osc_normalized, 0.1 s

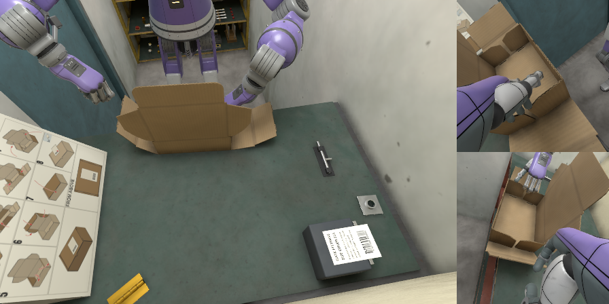R 442 -223 1048, -8 -19 -98, 38 90 -20, 10, tips 17 29 107, 17 65 108, 6 44 74, -10 40 66. L 456 191 932, 1 21 -98, 0 98 21, 0, tips 64 -96 80, 24 -80 105, 5 -85 111, -13 -78 106. Base. Camera 979 122 1557, -53 2 -85, 8 100 -3

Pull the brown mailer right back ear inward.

[0.000, 0.000, 0.000, 0.000, 0.000, 0.000, 0.77, 0.003, -0.007, 0.018, -0.001, 0.019, 0.023, 0.000, -0.002, 0.019, 0.000, -0.002, 0.006, 0.000, 0.000, 0.000, 0.000, 0.000, 0.000, 1.00, 0.000, 0.000, 0.000, 0.000, 0.000, 0.000, 0.000, 0.000, 0.000, 0.000, 0.000, 0.000, 0.000, 0.000, 0.000]
